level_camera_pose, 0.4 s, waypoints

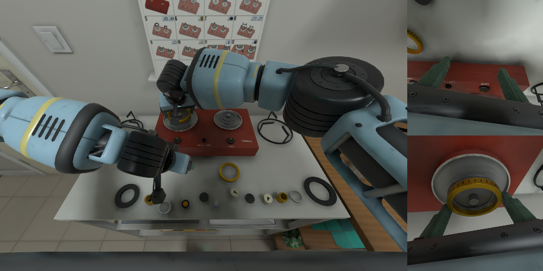R -99 366 428, -11 90 43, -97 0 -25, 92. L -82 402 223, 13 90 42, -96 1 27, 86. Base. Head 0 50. Camera 482, 0 76 64, 100 0 0
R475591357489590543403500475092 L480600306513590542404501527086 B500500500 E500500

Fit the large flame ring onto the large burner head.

R476593357489590543403500475086 E500499
